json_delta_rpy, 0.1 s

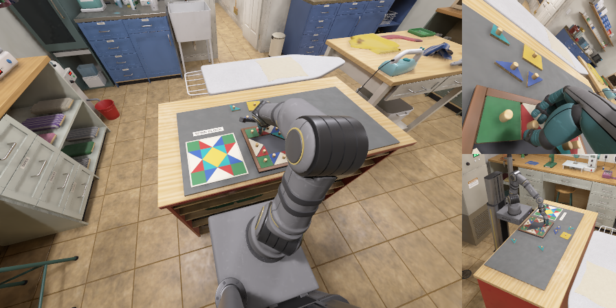R 476 -125 41, 0 -2 -100, 79 -61 1, 21, tips 13 23 105, 18 56 106, 3 56 105. Base. Head -14 54. Camera 10 141 575, 56 -14 -81, -25 -97 0

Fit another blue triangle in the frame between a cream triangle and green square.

{"arm": {"position": {"x": 1.2, "y": -0.7, "z": 6.4}}}
